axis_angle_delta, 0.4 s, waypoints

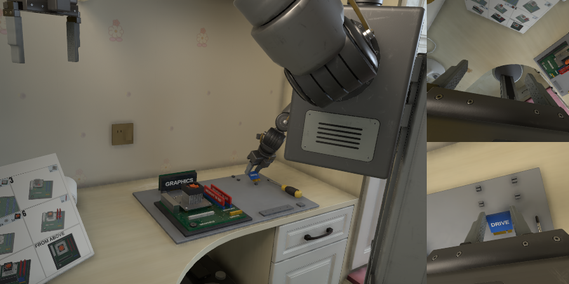R 417 -611 824, 44 -30 -84, -55 -83 1, 45. L 555 309 1307, 0 0 -100, 0 -100 0, 110. Base. Camera 9 787 1351, 38 -88 -27, -91 -41 7

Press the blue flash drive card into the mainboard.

right position: 1.0 -1.0 -0.1; rotation: -0.53 -0.85 0.00 7.5; gripper: 4.2
left position: 0.0 0.0 0.0
